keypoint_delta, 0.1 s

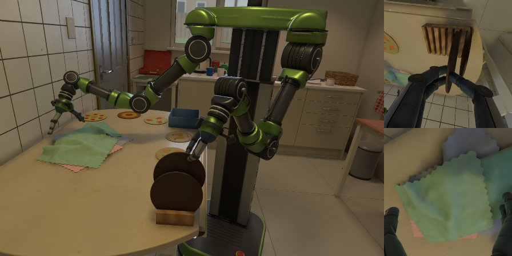R -590 464 1091, 0 100 0, 34 0 94, 126, tips 0 -97 131, 12 98 132, -12 97 132. L 19 345 646, -44 89 14, -8 12 -99, 0, tips 0 8 143, 12 -6 146, -12 -6 146. Base. Camera 1342, 2 36 93, 100 -6 0

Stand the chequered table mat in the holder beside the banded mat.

R500500500t500498499i500500500m500500500 L492496493503503487505504496t500475485i500526484m500525485 B500500500
